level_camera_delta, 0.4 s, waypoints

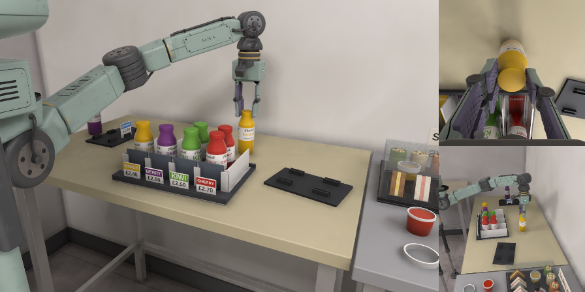R 86 251 1004, 0 100 0, 92 0 -40, 34. Base. Camera 1241, 0 34 94, 100 -1 0

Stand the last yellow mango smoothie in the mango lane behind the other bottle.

R381430478500500500494 B500500500
